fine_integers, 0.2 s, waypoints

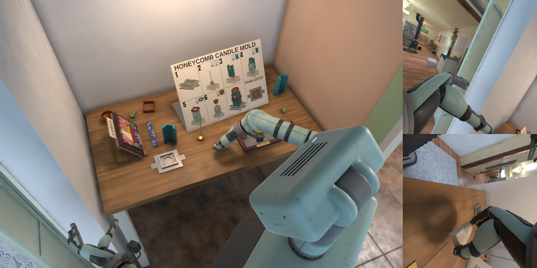R 407 -400 46, 51 -14 -85, 28 96 1, 34, tips 13 7 105, 12 69 105, 5 37 54. L 432 171 328, 71 -65 -28, -70 -71 -12, 81, tips 13 10 103, 18 -89 104, 3 -89 105. Base. Camera 47 262 1077, 35 -51 -79, -82 -57 0
40688,-39997,4564,3710,25601,-928,3367,1311,682,10470,1241,6930,10525,532,3686,5396,43203,17060,32831,20440,-9470,16126,8060,1270,1025,10334,1784,-8897,10428,340,-8946,10526,0,0,0

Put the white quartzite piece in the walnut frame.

41146,-40823,9466,4566,25730,-1432,1909,1386,2084,10368,1350,5589,10366,531,3684,5341,43168,17075,32842,20432,-9468,16136,8060,1269,1025,10334,1784,-8896,10429,340,-8945,10527,1,7,1
